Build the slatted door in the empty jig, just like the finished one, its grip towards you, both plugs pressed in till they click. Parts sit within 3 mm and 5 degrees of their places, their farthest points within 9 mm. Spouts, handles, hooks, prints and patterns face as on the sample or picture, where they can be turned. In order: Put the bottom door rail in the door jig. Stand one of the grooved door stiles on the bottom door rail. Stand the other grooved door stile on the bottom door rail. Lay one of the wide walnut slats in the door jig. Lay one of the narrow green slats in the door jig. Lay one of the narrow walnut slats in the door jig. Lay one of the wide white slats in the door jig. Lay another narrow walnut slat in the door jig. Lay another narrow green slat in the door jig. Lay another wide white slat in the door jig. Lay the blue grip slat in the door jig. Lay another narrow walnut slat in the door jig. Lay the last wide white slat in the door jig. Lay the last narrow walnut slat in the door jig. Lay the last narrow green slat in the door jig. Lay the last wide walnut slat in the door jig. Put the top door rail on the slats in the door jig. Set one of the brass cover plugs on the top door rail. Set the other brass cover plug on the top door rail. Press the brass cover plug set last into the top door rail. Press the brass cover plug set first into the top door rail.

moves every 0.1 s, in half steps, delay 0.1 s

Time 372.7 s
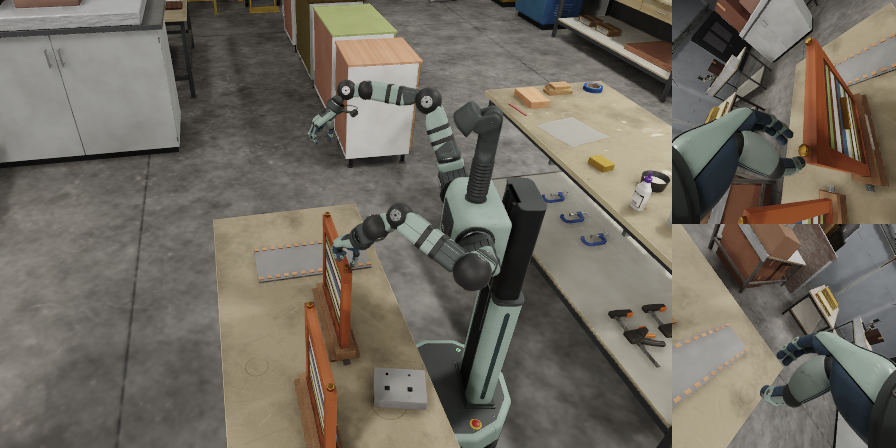C537 R492734691502600501407502464041t512512604i520566605m505566605r492534555e584688683 L512747542499600502578502438028t513481604i520441605m505440605r492466555e586710489

hold
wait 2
Li500499500
Lt513495500i501491501m500496501r500500501
Lt534478493i502472497m500481503r500501513
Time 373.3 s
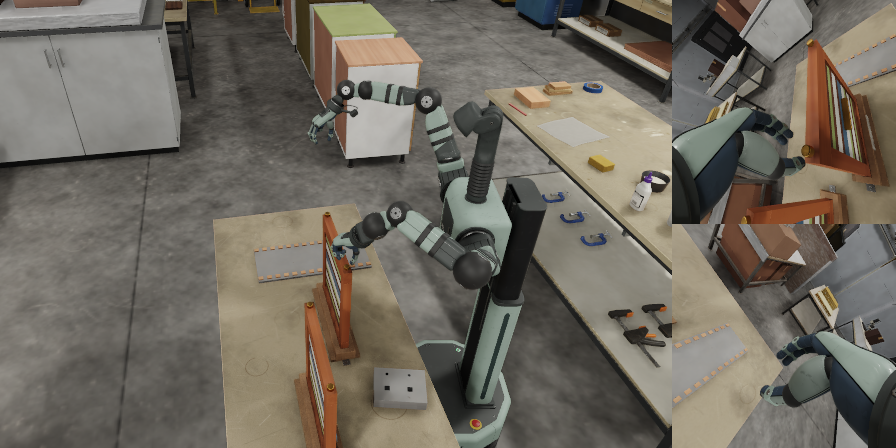C537 R492734691502600501407502464041t512512604i520566605m505566605r492534555e584688683 L512747542499600502578502438028t513481604i520441605m505440605r492466555e586710489

Lt543461481i502455488m499452496r497479540
Lt531449467i502452478m498440483r494436540
Lt502448462i501466479m498453479r494417517
Lt491466473m499476483r496430487
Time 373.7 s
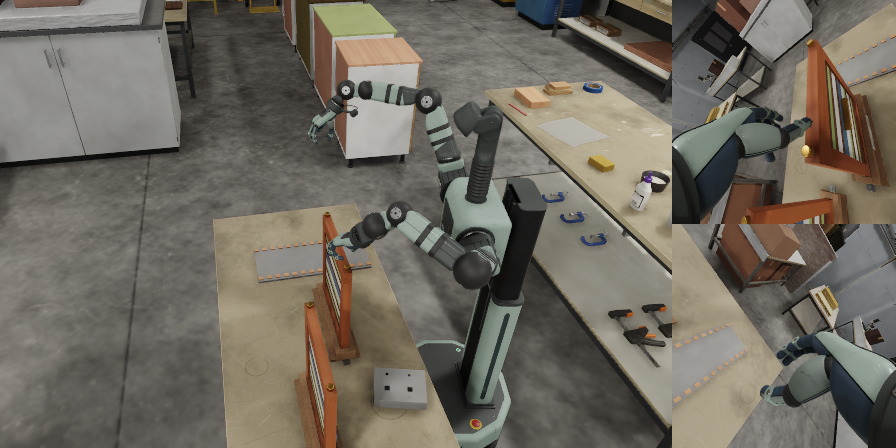C537 R492734691502600501407502464041t512512604i520566605m505566605r492534555e584688683 L512747542499600502578502438037t552456595i522406600m505408607r491461583e586710489

Lt491484487i500494494m500491491r499466480
Lt493495497i500497497
hold
L504502501502506502500t496499501
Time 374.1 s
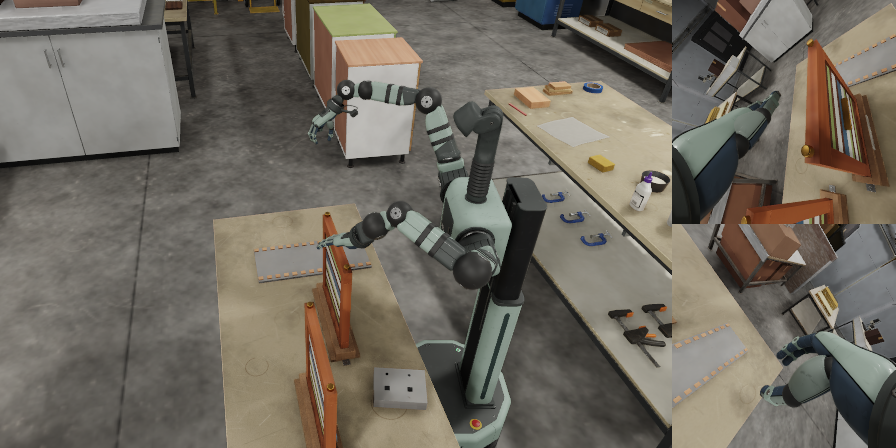C537 R492734691502600501407502464041t512512604i520566605m505566605r492534555e584688683 L512747542499600502578502438025t551415563i523381582m504372587r485380584e586710489

L507506505506514503500
L509510507511522505500t499499500
L509512507513526504500t500499499
L511512507513530506500
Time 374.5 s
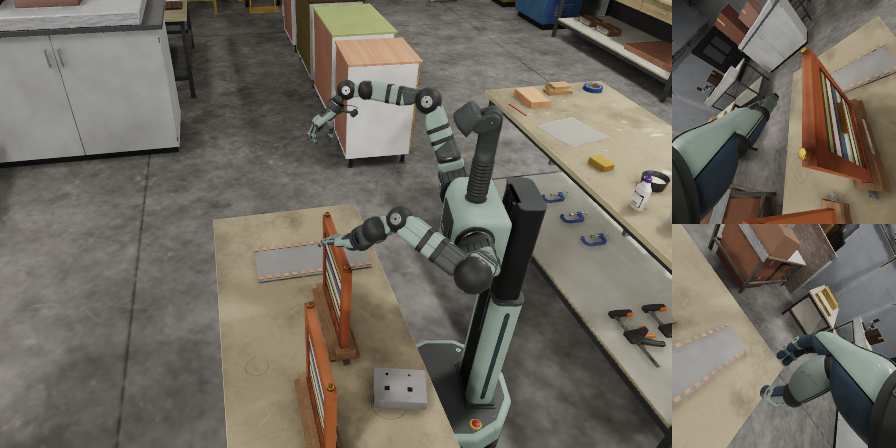C537 R492734691502600501407502464041t512512604i520566605m505566605r492534555e584688683 L512748543497600506572507431025t547413563i523379581m504371586r485379582e587713487

L511514509515532506500
L509514509515532506500t501500500
L509514509515532506500
L511514511515532506500t499500500
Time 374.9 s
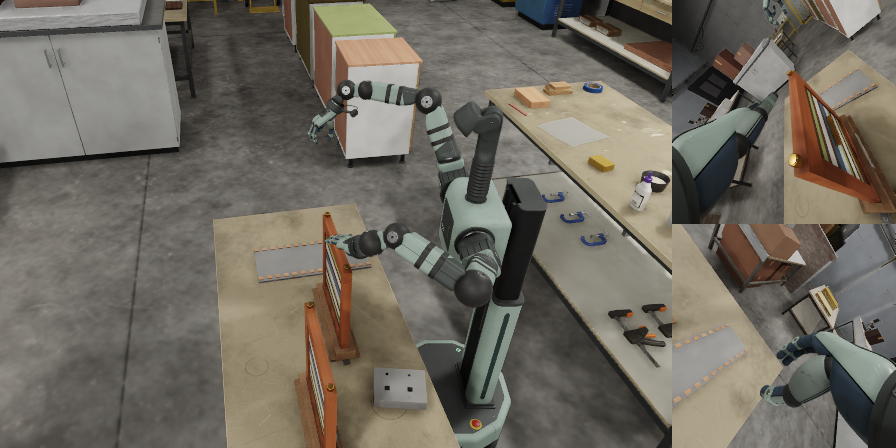C537 R492734691502600501407502464041t512512604i520566605m505566605r492534555e584688683 L514751545495598518553518417025t547413562i523379581m504371586r485379582e587720483

L511514511515532504500t498499500
L509514509515532504500t497499500
L509514509515530506500t496499500
L509514511515530506500t499500500
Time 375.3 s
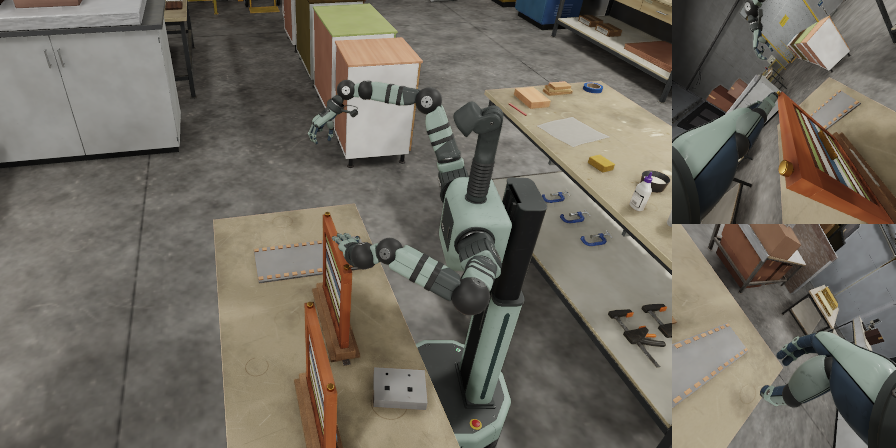C537 R492734691502600501407502464041t512512604i520566605m505566605r492534555e584688683 L516754547496596528533528410025t547413562i523379581m504371586r485379582e586724481

L509514511515532506500t502501500
L509514511513532506500
L509514511513532506500
L509512509513530504500
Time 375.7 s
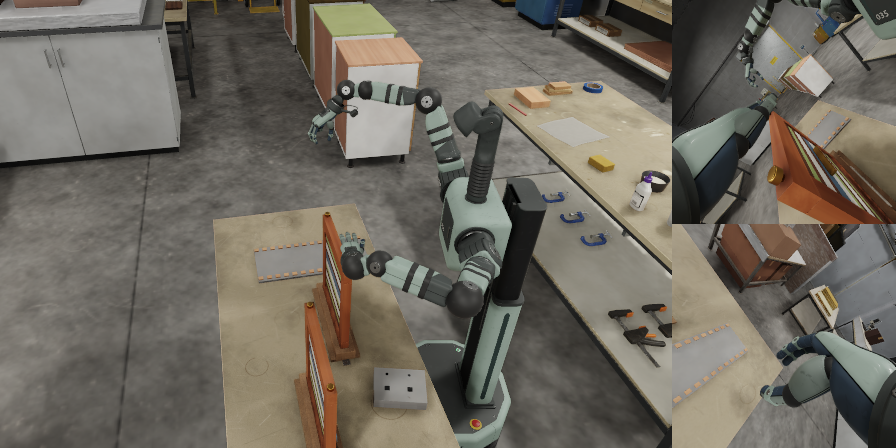C537 R492734691502600501407502464041t512512604i520566605m505566605r492534555e584688683 L517757550499592539509539408024t546412562i523379581m504371586r485379582e582727482

L507512507513524504500
L507520505508516503500
L504526503
L504518501500502500500
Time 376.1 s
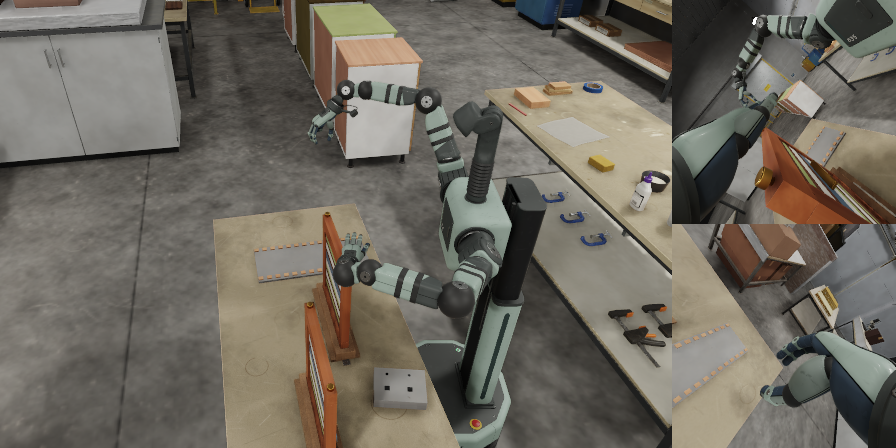C537 R492734691502600501407502464041t512512604i520566605m505566605r492534555e585688683 L519760552505588547489547413025t547413562i523379581m504371586r485379582e578729483

hold
hold
hold
hold
L500514502
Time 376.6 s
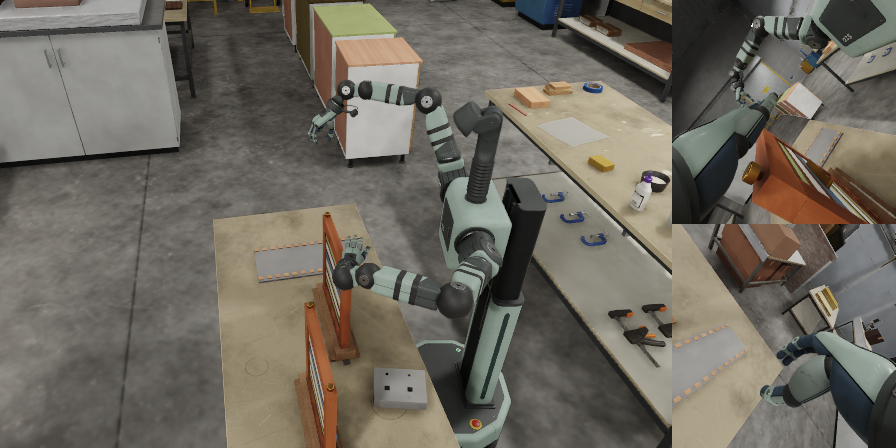C537 R492734691502600501407502464041t512512604i520566605m505566605r492534555e585688683 L519764552505588547487548413025t547413562i523379581m504371586r485379582e578729483

L500528502
L502530502502500498500
L502524502
L502520502503500496500
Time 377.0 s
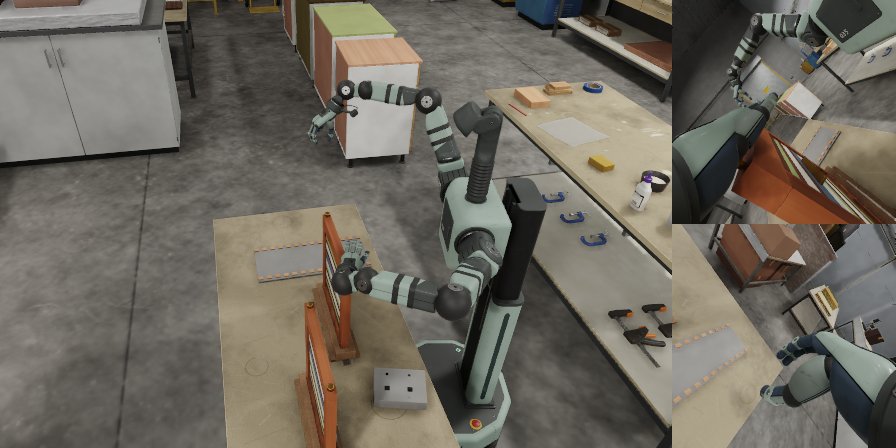C537 R492734691502600501407502464041t512512604i520566605m505566605r492534555e585688683 L519768553506588548487548413025t547413562i523379581m504371586r485379582e577731483

L502518500503500496500
L504524500503498494500
L502530500503498492500
L502534498505500489500
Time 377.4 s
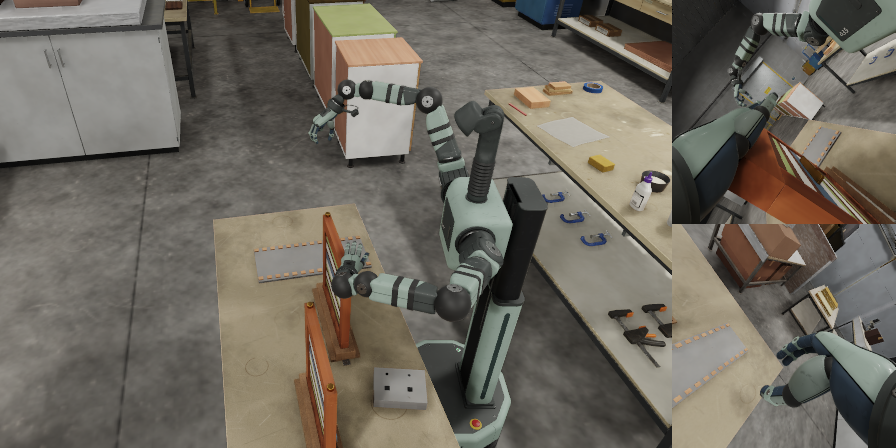C537 R492733691501600501407502464041t512512604i520566605m505566605r492534555e584688683 L519770553507587549488550414025t547413562i523379581m504371586r485379582e576732483

L502538500507500489500
L502532500
hold
hold
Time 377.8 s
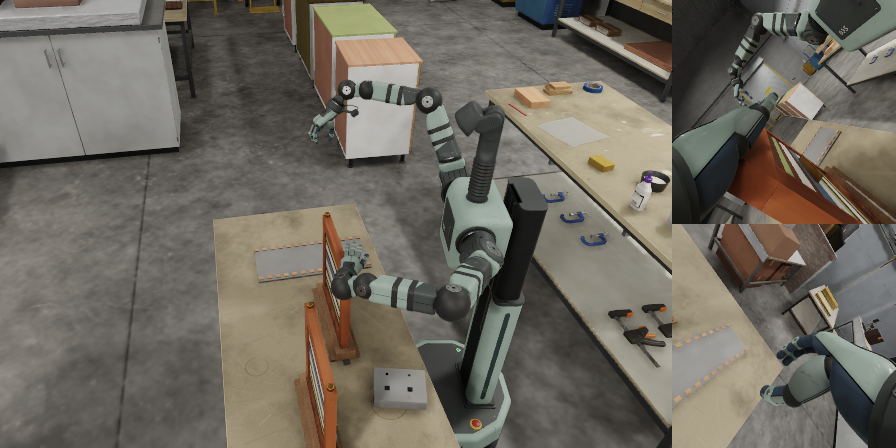C537 R492734691501600501407502464041t512512604i520566605m505566605r492534555e584688683 L518771553506587549488550414025t547413562i523379581m504371586r485379582e575732483

L504532500
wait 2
L504524500505500489500
L502518500501500494500
L502510500502500498500
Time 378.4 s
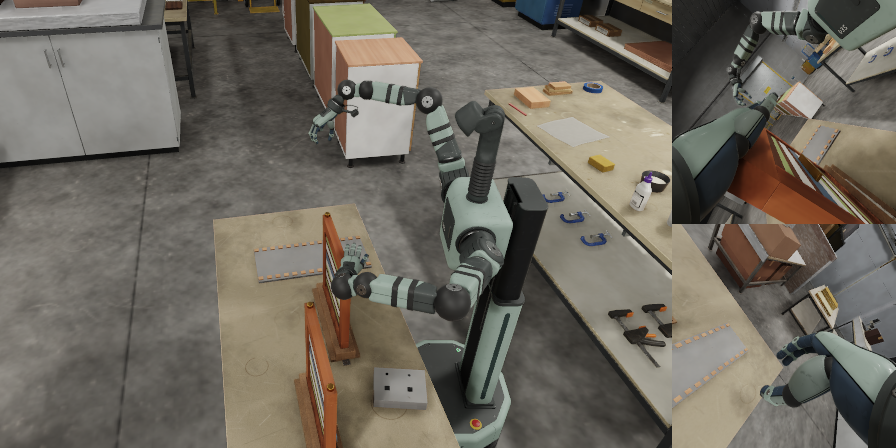C537 R492734691501600501407502464041t512512604i520566605m505566605r492534555e584688683 L518772553506587548488548413025t547413562i523379581m504371586r485379582e575732484

L502500500502500500500e498510498
L502486500
L504474501
L504466501502502500500
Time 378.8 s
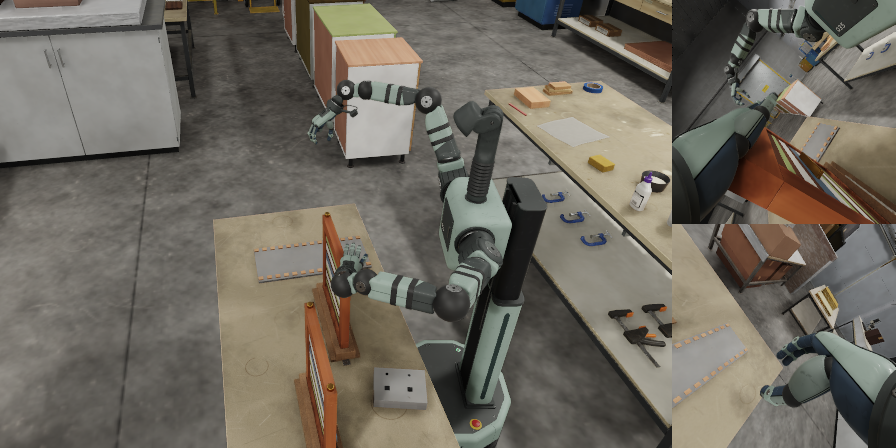C537 R492734691502600501407502464041t512512604i520566605m505566605r492534555e584688683 L518771552505588547487547413025t547413562i523379581m504371586r485379582e576732483

L504468500
L504482500500500500500
L502494502
hold
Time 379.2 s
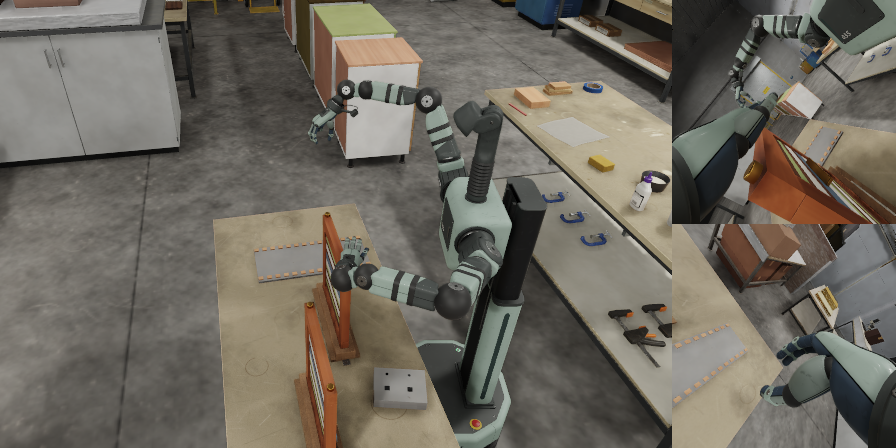C537 R492733691502600501407502464041t512512604i520566605m505566605r492534555e585688683 L518765552505588547487548413025t547413562i523379581m504371586r485379582e577730483

hold
hold
hold
L501496510500492500500
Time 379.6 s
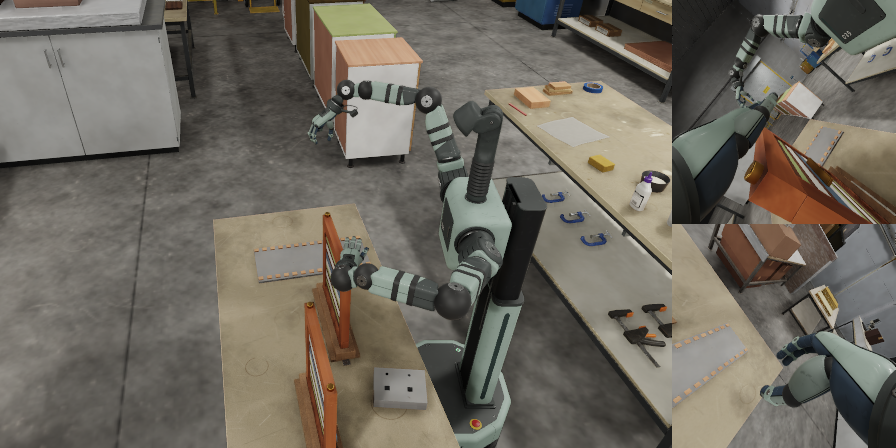C537 R492734691502600501407502464041t512512604i520566605m505566605r492534555e585688683 L518765553505588548487548413025t547413562i523379581m504371586r485379582e576730483

L497492523500484500500
L493488537500478500500
L490486548500470500500
L489484554500466500500
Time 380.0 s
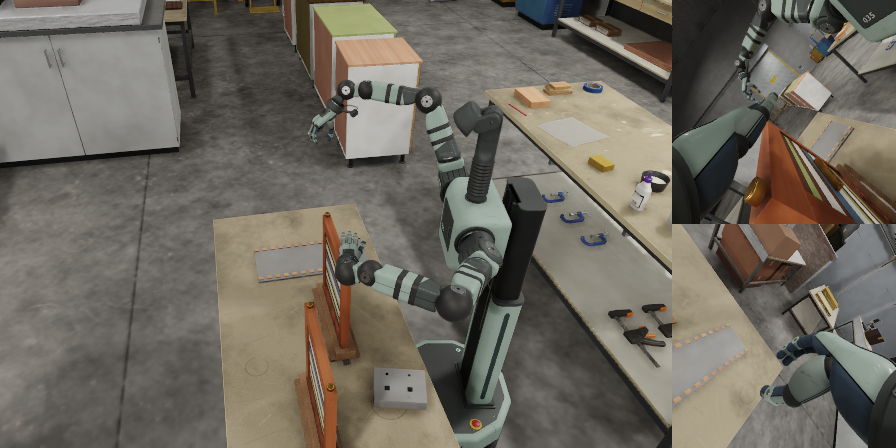C537 R492733691502600501407502464041t512512604i520566605m505566605r492534555e585688683 L516763557500588548496548412025t547413562i523379581m504371586r485379582e577731483

L489486554500466500500
L487488556500466500500
L485490556500464500500
L483492555500464500500
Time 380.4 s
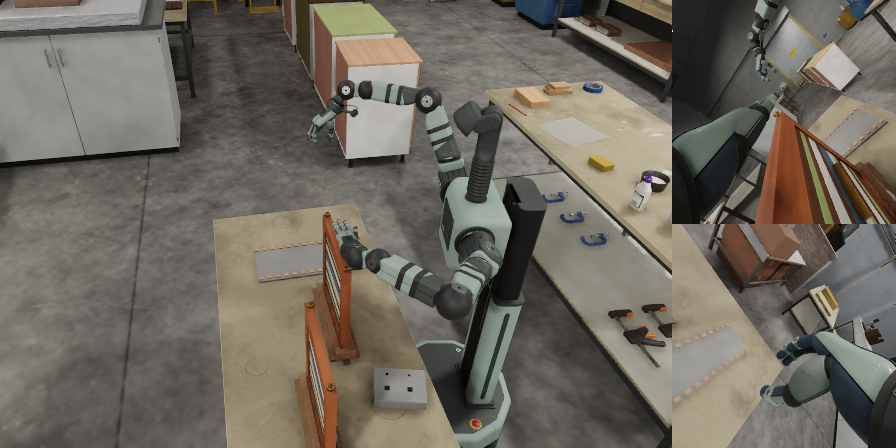C537 R492733691502600501407502464041t512512604i520566605m505566605r492534555e585688683 L512760569489588546520547414025t547413562i523379581m504371586r485379582e577730483

L481494555500464502500
L479496555500466502500e467484528
L479496555500466502500
L479498557500464502500
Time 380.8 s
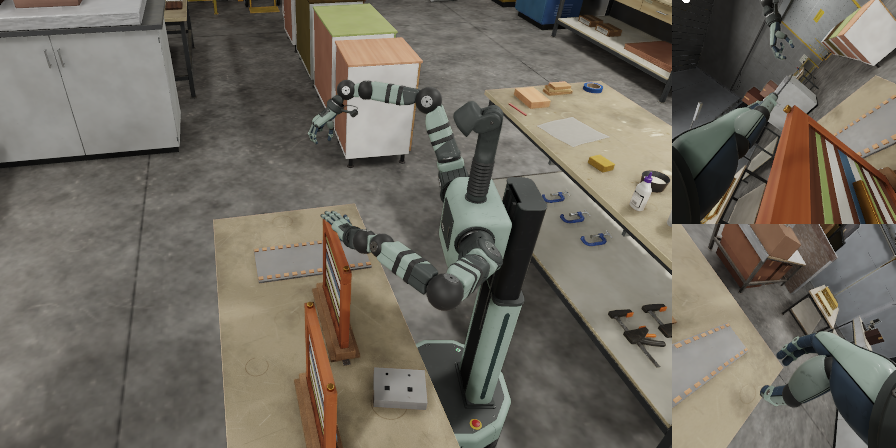C537 R492734691502600501407502464041t512512604i520566605m505566605r492534555e584688683 L506759583476588541545547424025t547413562i523379581m504371586r485379582e572726488

L479498555500464502500
L477498557500466502500
L475498558500466502500
L473498556500464500500
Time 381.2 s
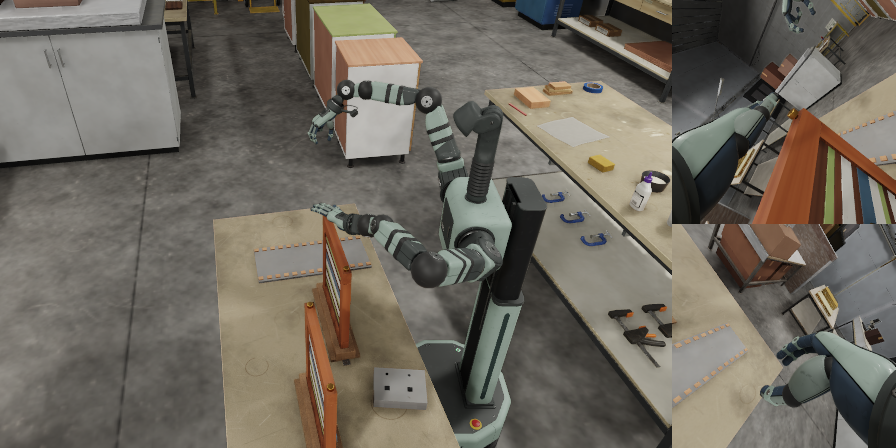C537 R492734691502600501407502464041t512512604i520566605m505566605r492534555e585688683 L501759594467588534561548437025t547413562i523379581m504371586r485379582e563719499

L473500556500464500500
L473502558500464502500e463470607
L475502556500466502500
L476500549500470500500
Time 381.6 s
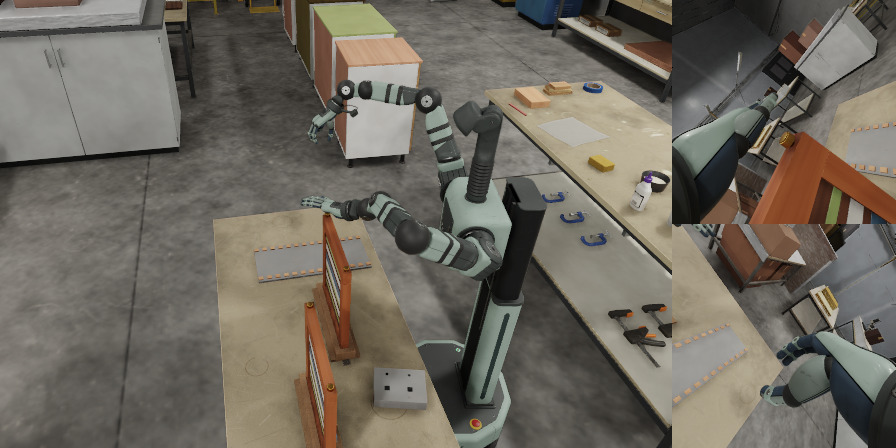C537 R492734691502600501407502464041t512512604i520566605m505566605r492534555e585688683 L493760608458588522577547458025t547413562i523379581m504371586r485379582e554710521

L481500543500474502500
L489514526500482502500
L495522511500490500500
L500516500
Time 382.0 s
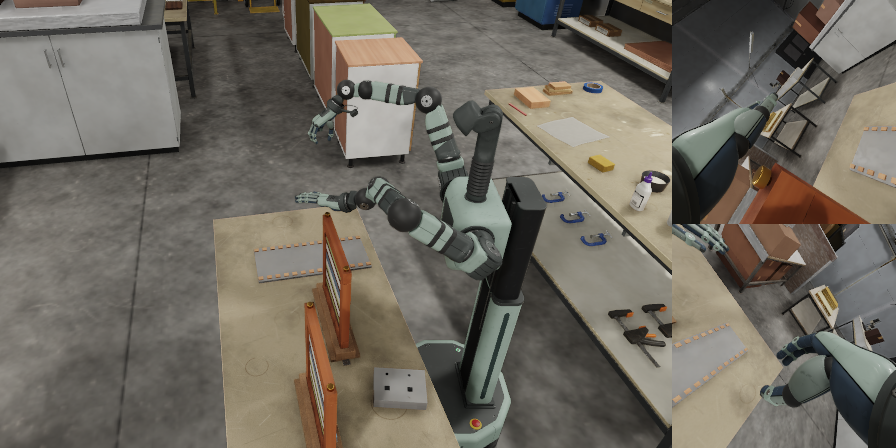C537 R492734691502600501407502464041t512512604i520566605m505566605r492534555e585688683 L489761616455588515583548471025t547413562i523379581m504371586r485379582e551707540

hold
hold
hold
hold
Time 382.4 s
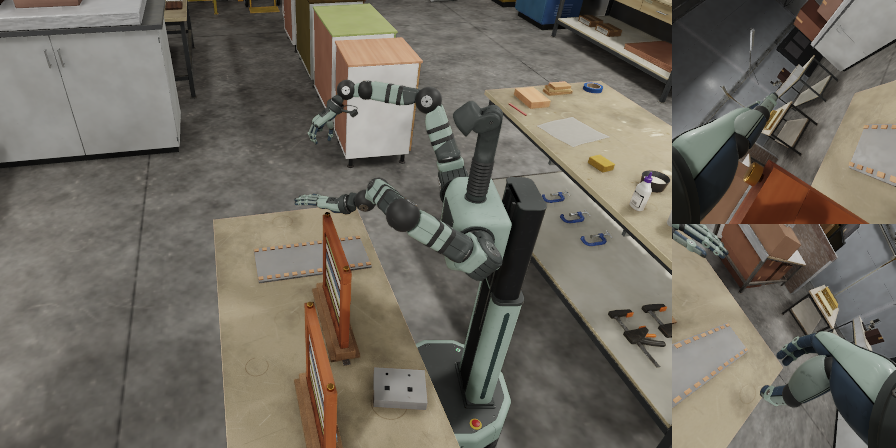C537 R492734691502600501407502464041t512512604i520566605m505566605r492534555e585688683 L489763616455588514584547473025t547413562i523379581m504371586r485379582e550708542

L501514496
L501530494
L501534494502500502500
L501528494
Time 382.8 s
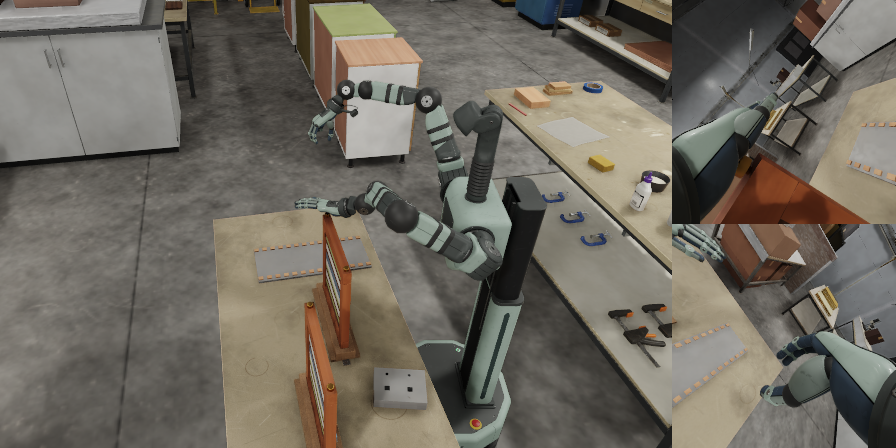C537 R492734691502600501407502464041t512512604i520566605m505566605r492534555e585688683 L488768616455588514584548473025t547413562i523379581m504371586r485379582e549710542

L501522496
L502520498502500500500
L500526498502500500500
L498532496502500502500
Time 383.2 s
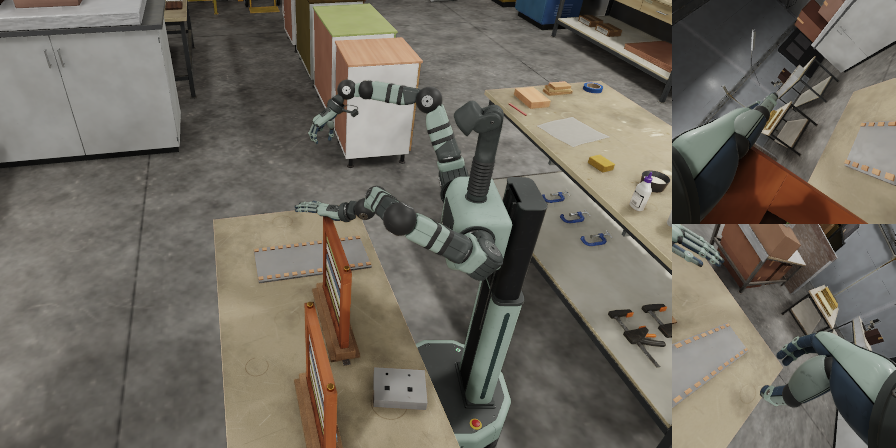C537 R492733691501600501407502464041t512512604i520566605m505566605r492534555e585688683 L488770615454587516583549474025t547413562i523379581m504371586r485379582e548712542

L498538498
L498538498t501500500
Le485528496
Lt499500500
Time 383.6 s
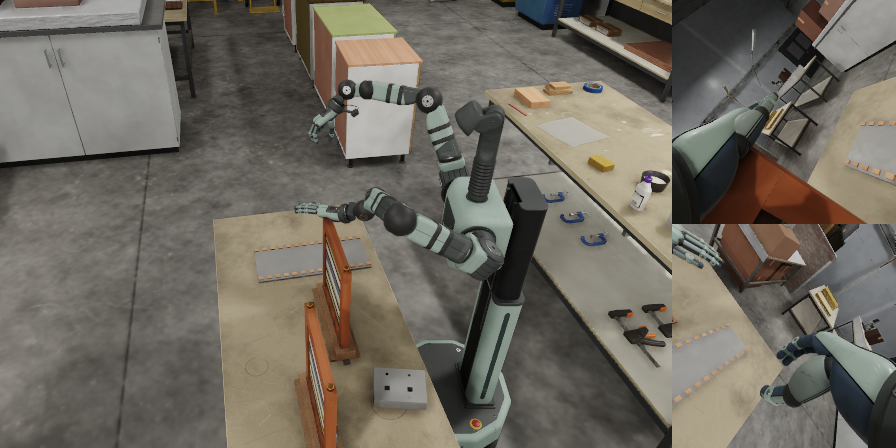C537 R493733691501600501407502464041t512512604i520566605m505566605r492534555e584688683 L488772615454587515583549474025t548413562i523379581m504371586r485379582e547712542

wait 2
Lt499500501
hold
L500534498
L502522498
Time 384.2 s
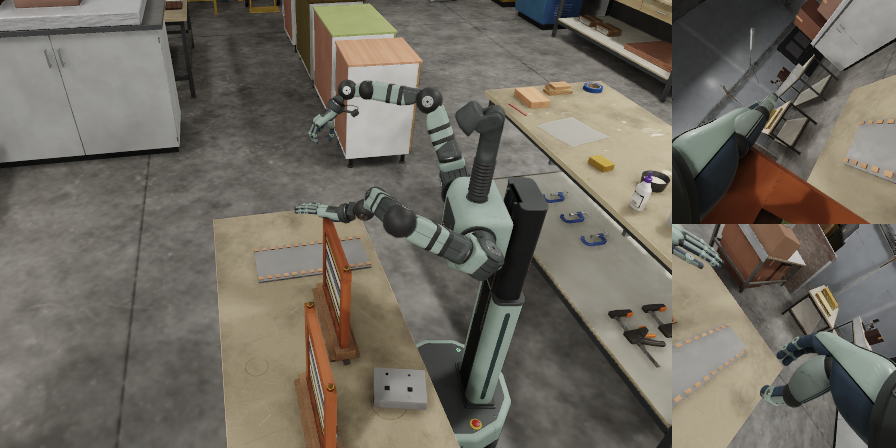C537 R492733691501600501407502464041t512512604i520566605m505566605r492534555e584688683 L488772615454588515584548473025t546413563i523379581m504371586r485379582e547714542

L504508498502502502500t501500500
L502492498502500502500
L502478500502500502500t501500499
L504466500
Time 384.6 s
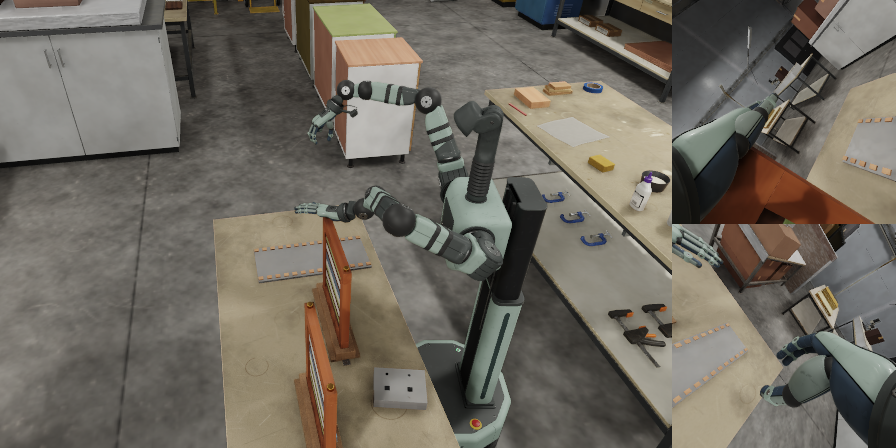C537 R492734691502600501407502464041t512512604i520566605m505566605r492534555e584688683 L488771615456589514584546472025t546413563i523379581m504371586r485379582e547712542

L506460497502500504500
L506474497
hold
hold
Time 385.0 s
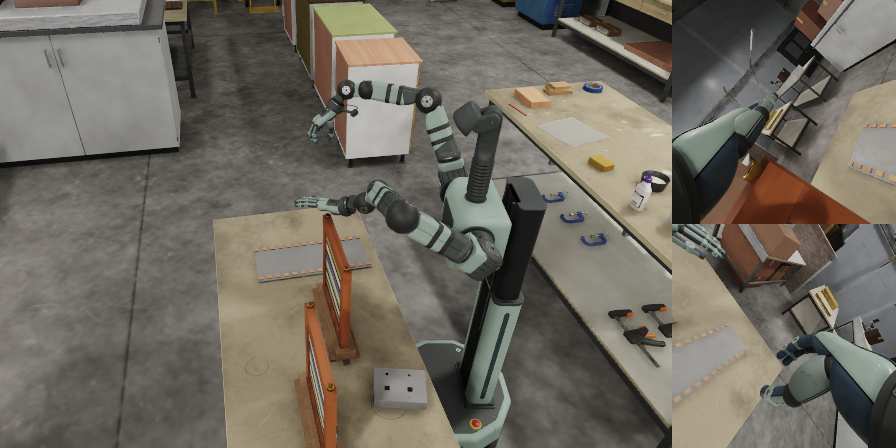C537 R492733691502600501407502464041t512512604i520566605m505566605r492534555e585688683 L489765615455588515584548473025t547413562i523379581m504371586r485379582e549709541

hold
hold
hold
hold
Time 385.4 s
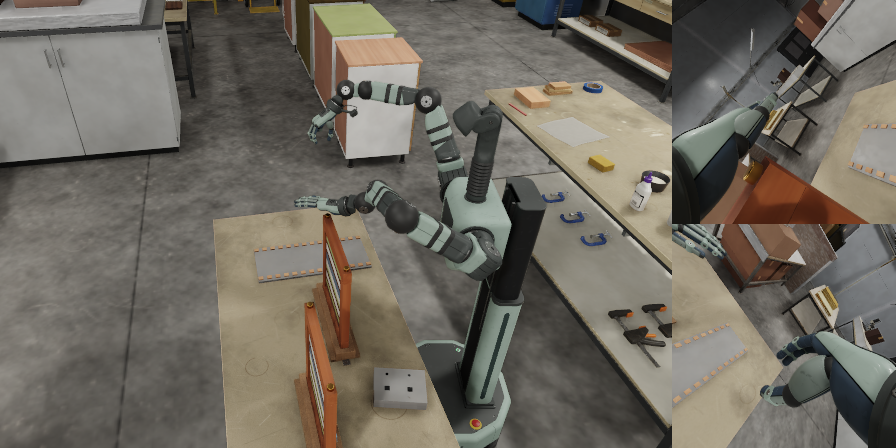C537 R492734691502600501407502464041t512512604i520566605m505566605r492534555e585688683 L488765615455588515584548473025t547413562i523379581m504371586r485379582e549709541

hold
hold
L501500496
hold
hold
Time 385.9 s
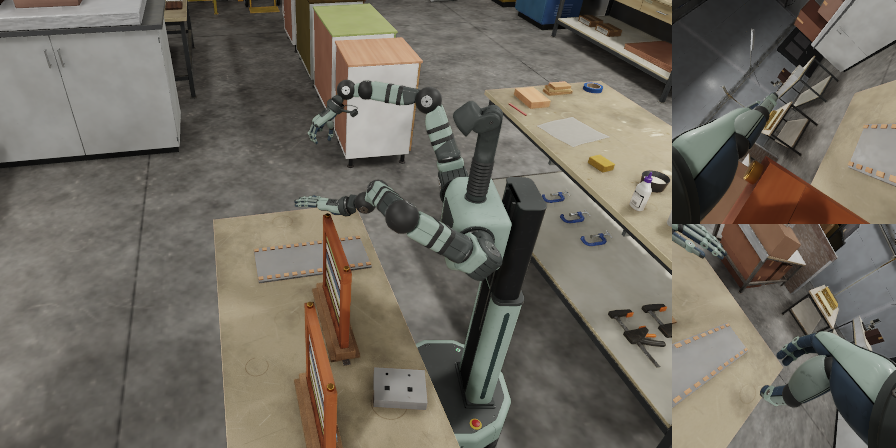C537 R492734691502600501407502464041t512512604i520566605m505566605r492534555e585688683 L488765615454588515584548473025t547413562i523379581m504371586r485379582e549709541

hold
L522488495
L543476493
L565464490
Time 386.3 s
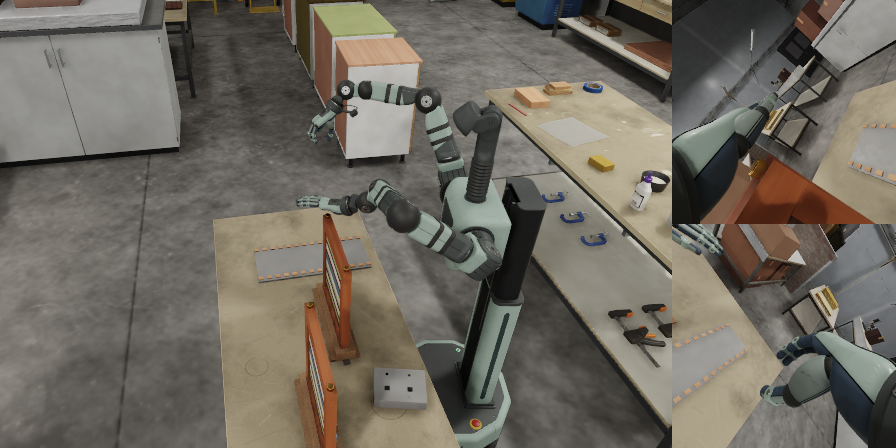C537 R492734691502600501407502464041t512512604i520566605m505566605r492534555e585688683 L490764615454588515584548473025t547413562i523379581m504371586r485379582e550708541

L575458489
L563464490500502500500
L543476493
L522488495
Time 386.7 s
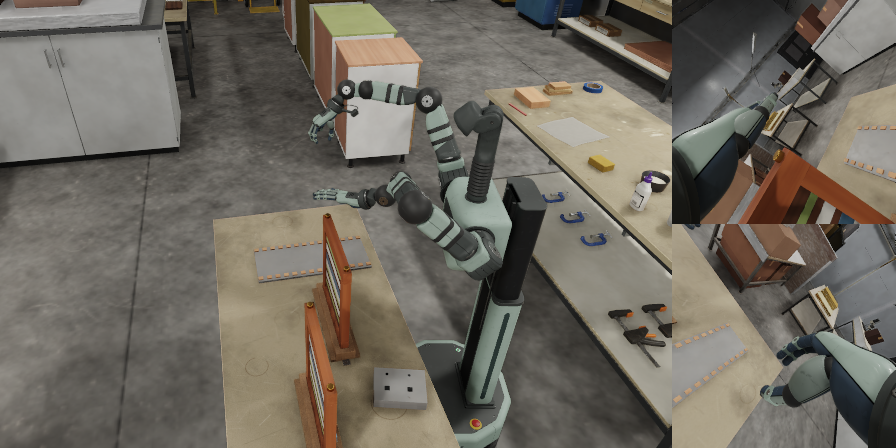C537 R492733691502600501407502464041t512512604i520566605m505566605r492534555e585688683 L504756613454588515583548472025t547413562i523379581m504371586r485379582e557700540

hold
L502500498
hold
hold
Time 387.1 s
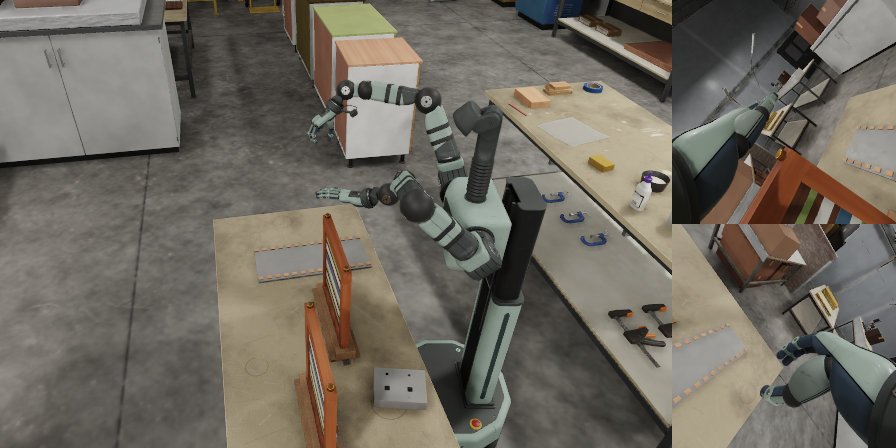C537 R491734691502600501407502464041t512512604i520566605m505566605r492534555e584688683 L507755613455588515583548472025t547413562i523379581m504371586r485379582e558698540

hold
hold
hold
hold
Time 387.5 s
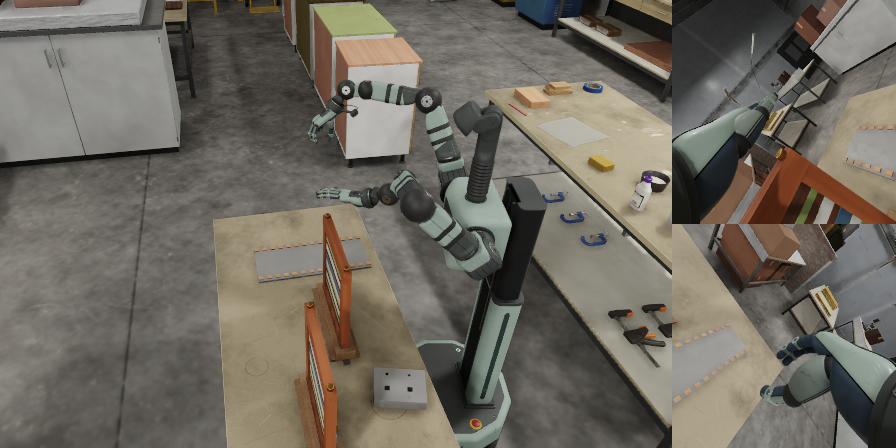C537 R492734691502600501407502464041t512512604i520566605m505566605r492534555e585688683 L507755613455588515583548472025t547413562i523379581m504371586r485379582e558698540

hold
hold
hold
hold
